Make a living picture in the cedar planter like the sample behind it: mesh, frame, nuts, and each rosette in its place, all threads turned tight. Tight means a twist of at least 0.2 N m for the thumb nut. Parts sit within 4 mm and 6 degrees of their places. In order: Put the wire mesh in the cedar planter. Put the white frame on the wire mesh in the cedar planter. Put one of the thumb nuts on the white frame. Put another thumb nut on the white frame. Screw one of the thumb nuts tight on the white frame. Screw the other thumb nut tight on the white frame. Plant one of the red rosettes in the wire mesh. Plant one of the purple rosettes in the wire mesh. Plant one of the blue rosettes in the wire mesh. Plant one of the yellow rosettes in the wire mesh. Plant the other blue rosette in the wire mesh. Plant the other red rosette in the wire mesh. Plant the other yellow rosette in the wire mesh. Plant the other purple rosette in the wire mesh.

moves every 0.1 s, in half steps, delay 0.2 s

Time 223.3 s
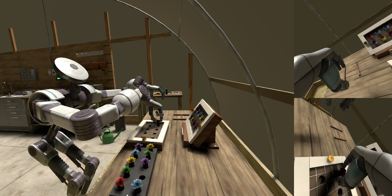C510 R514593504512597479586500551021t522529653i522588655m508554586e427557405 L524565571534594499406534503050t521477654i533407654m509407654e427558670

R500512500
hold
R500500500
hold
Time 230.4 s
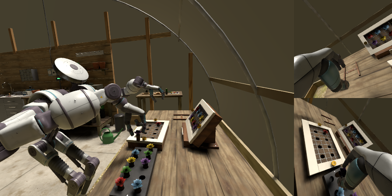C510 R482576433506599488591500542024t521527653i522589655m509554586e371551361 L524565571534594499406534503050t521477654i533407654m509407654e427558670

R524496604500496500500e580496538
R522504605500496500500e580498542
R521502606500496500500e580496547
R521504606502496499500e577494550
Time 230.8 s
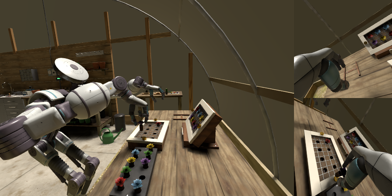C510 R487573454506599487590500544024t521527653i522589655m509554586e388549370 L524566571534594499406534503050t521477654i533407654m509407654e427558670

R522502605502496499500
R522502605
R522504605500496500500
R522504605499494498500e571494565
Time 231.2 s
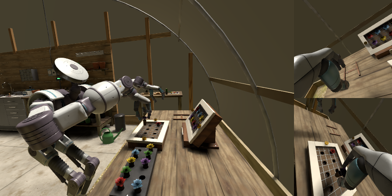C510 R492573477506599488589500546024t521527653i522589655m509554586e405549381 L524565571534594499406534503050t521477654i533407654m509407654e427558670

R521504602e564490564
R518514592502496499500e555500559
R515526578
R510546551
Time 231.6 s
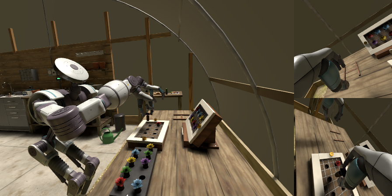C510 R497575499506599488587500549024t521527653i522589655m509554586e420548395 L524565571534594499406534503050t521477654i533407654m509407654e427558670

R506552526
R502548508
R499536503
R500520500
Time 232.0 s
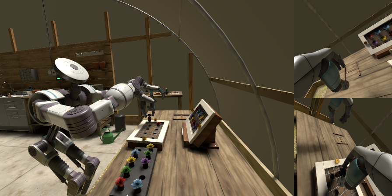C510 R499584508506599488587500550024t521527653i522589655m509554586e424553400 L524566571534594499406534503050t521477654i533407654m509407654e427559670

hold
hold
hold
R497506499499498498500
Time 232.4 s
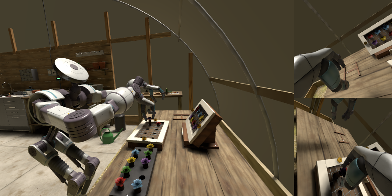C510 R499588508507599489587500550024t521527653i522589655m509554586e423555400 L524565571534594499406534503050t521477654i533407654m509407654e427558670

R495512498
R497518499e495502496
R500520500
R500524500
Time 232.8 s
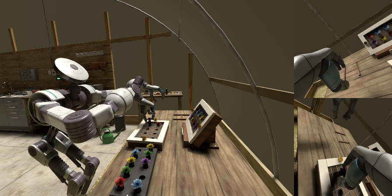C510 R498590508507599488586499550024t521527653i522589655m509554586e423556399 L524565571534594499406534503050t521477654i533407654m509407654e427558670

R500528500
R500526500
R500520500
R500512500
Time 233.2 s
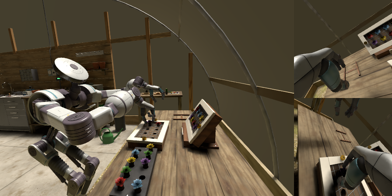C510 R498595508507599488586500550024t521527653i522589655m509554586e422558399 L524566571534594499406534503050t521477654i533407654m509407654e427558670

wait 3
Rt500501500i500499500
Rt501500500i500499500
Rt500499500i500501500
Rt500499500
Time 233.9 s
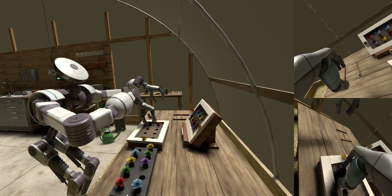C510 R498597508507599488586499550024t521527653i522589655m509554586e422559399 L524565571534594499406534503050t521477654i533407654m509407654e427558670

Rt500499500i500502500
Rt500498500
Rt500497500i500503500
hold
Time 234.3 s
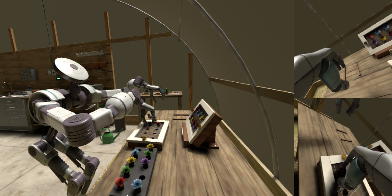C510 R498597508507599488586499550026t522526653i522591655m509554586e422559399 L524565571534594499406534503050t521477654i533407654m509407654e427558670

Rm500500502
Rt500499500m500500504
R500492500t500499500m500500505
R500478500m500500504
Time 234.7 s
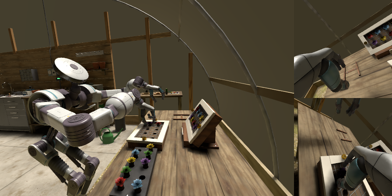C510 R498597508507599488586499550030t522523653i522593655m509554587e422559399 L524565571534594499406534503050t521477654i533407654m509407654e427558670

R500458500t500499500m500500503
R499444498e506464504
R496442479t500496501i499504500
R488452446497498499500t500495501i499505500
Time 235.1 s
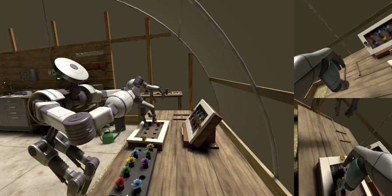C510 R498591508508599488586499550031t521523653i522593655m509554592e423555399 L524565571534594499406534503050t521477654i533407654m509407654e427558670

R481470415495498498500t500496500
R478490399494498496500e437492433
R479500396494498496500e429496431
R479502398495498498500e425500433
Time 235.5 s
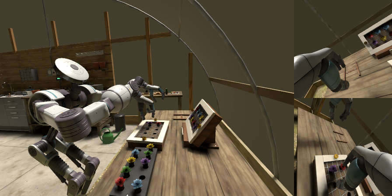C510 R495582496509599486586500551037t521518653i521598655m509554593e413552388 L524565571534594498406534503050t521477654i533407654m509407654e427559670

R479504398495500498500e427500441
R479504398495500498500
R479502396495498498500
R479502396495498498500
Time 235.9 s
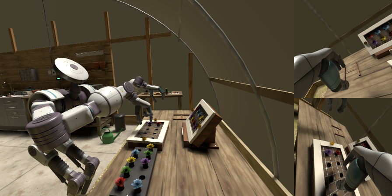C510 R491583473512598482585499552038t521518653i521598655m509554593e397552375 L524566571534594498406534503050t521477654i533407654m509407654e427558670

R477502397494500496500e418498454
R479502398494500496500e417496457
R479502398495498498500e417496461
R479504398495498498500e420500467
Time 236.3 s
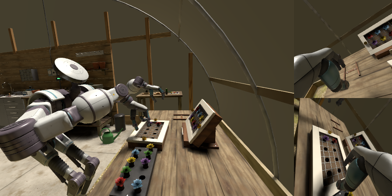C510 R486583451515596478585499553038t521518653i521598655m509554593e379552365 L524565571534594498406534503050t521477654i533407654m509407654e427558670

R479502398494500496500e420496471
R478504399494500496500
R480510407495498498500
R482526421495498498500
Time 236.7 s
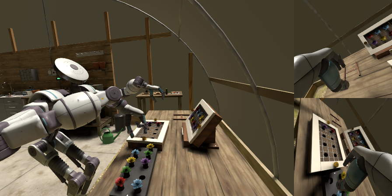C510 R482583429517595474584499554038t521518653i521598655m509554593e362552359 L524565571534594498406534503050t521477654i533407654m509407654e427558670

R490532445
R494534471
R500524491
R500512500
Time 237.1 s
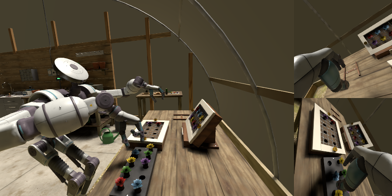C510 R479588414519594472584500555038t521518653i521598655m509554593e352554356 L524565571534594499406534503050t521477654i533407654m509407654e427558670

R500502500
hold
R500500500
R500506500
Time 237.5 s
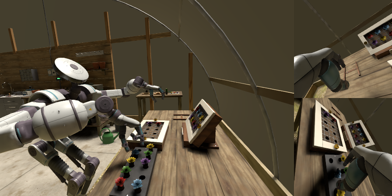C510 R478591414519594472584500555038t521518653i521598655m509554593e352554356 L524565571534594499406534503050t521477654i533407654m509407654e427558670

R500514500
R497522499
R497526499
R499528498
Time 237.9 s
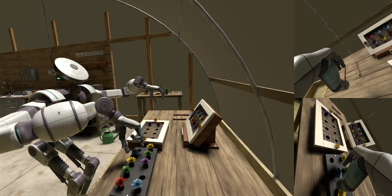C510 R478593414519594472584500555038t521518653i521598655m509554593e351555356 L524565571534594499406534503050t521477654i533407654m509407654e427558670

R500524500
R500516500
hold
R500502500
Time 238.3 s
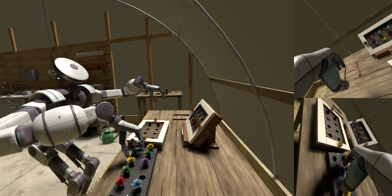C510 R478598414518594472584500555038t521518653i521598655m509554593e351556356 L524565571534594499406534503050t521477654i533407654m509407654e427558670

Rt500503500i500498500
Rt500506500i500495500
Rt500509500i501491500
Rt500510500i501489500
Rt500502500i500497500m500500499
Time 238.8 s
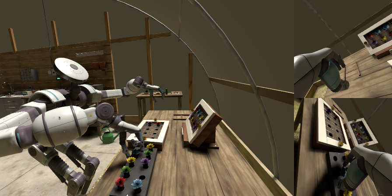C510 R478599414519594472584500555030t521523653i521594655m509554593e350556356 L524565571534594499406534503050t521477654i533407654m509407654e427558670

Rt500498500i500499500m500500501
Rt500501499i500496499m500500499
Rm500500497
Rt500503500m500499496
Ri500497500m500500496
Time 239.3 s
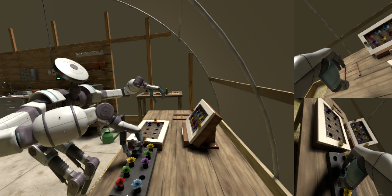C510 R478599414519594472584500555025t521526653i522588655m509554592e350556356 L524565571534594499406534503050t521477654i533407654m509407654e427558670

Rm500500497
Rt500503500m500501497
Rt500504500i500496500
R500496500
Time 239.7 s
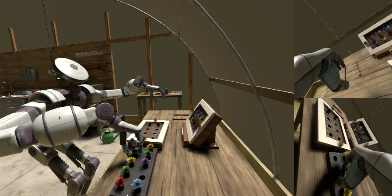C510 R478599414519594472584500555024t521526653i522587655m509554587e350556356 L524565571534594499406534503050t521477654i533407654m509407654e427558670

R500482500e505488502
R500462500e504482500
R500436500
R501420502
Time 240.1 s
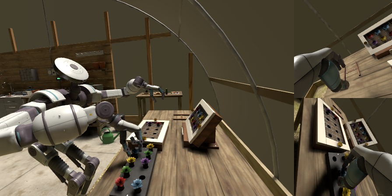C510 R478595414519594472584500555023t521527653i522587655m509554586e351554356 L524565571534594499406534503050t521477654i533407654m509407654e427558670

R505412511
R511420526t501505499i501495499
R524442555498502501500e561482514
R535464581e581484522
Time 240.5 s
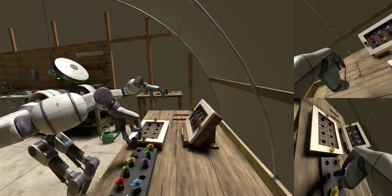C510 R479577416519594472584500555023t521527653i522586655m509554586e356551357 L524565571534594499406534503050t521477654i533407654m509407654e427559670

R542486595498502501500e594490531
R544498599500504500500e594494535
R542504600e592496539
R540504601e593498545
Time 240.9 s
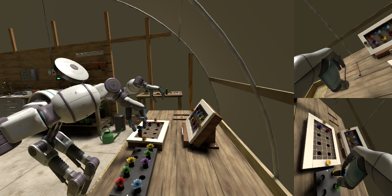C510 R488573435517594471585501553022t522528653i523586655m509554586e374548363 L524566571534594499406534503050t521477654i533407654m509407654e427558670

R540502601500502500500e593498549
R542502600e590498553
R544502599e585494556
R542504600501502497500e583494561
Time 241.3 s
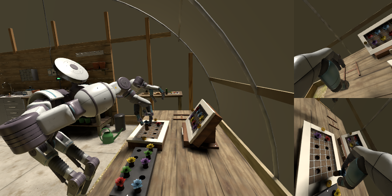C510 R496574456517594471586501552021t522528653i523586655m509554586e394547373 L524565571534594499406534503050t521477654i533407654m509407654e427558670

R542502600e580494565
R539506599e578500570
R537514589500502500500e566502563
R531530574e552508554
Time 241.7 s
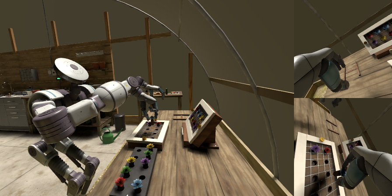C510 R506574477517594471586500551021t522528653i523585655m509554586e412546387 L524565571534594499406534503050t521477654i533407654m509407654e427559670

R520544548e530518532
R510554524501500497500
R504548507
R501536502
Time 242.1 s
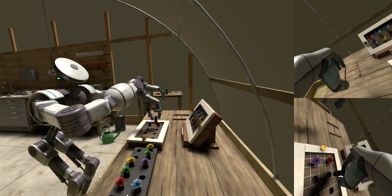C510 R510583489516594471587501550021t522529653i523585655m509554586e420550395 L524566572534594499406534503050t521477654i533407654m509407654e427558670

R500518500
hold
hold
hold
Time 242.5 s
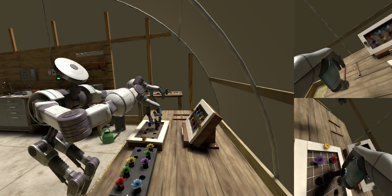C510 R511588489517594471587500550021t522529653i523585655m509554586e420553395 L524565571534594499406534503050t521477654i533407654m509407654e427558670

R498506496
R497512495500498500500
R498518496
R500520500
R500524500
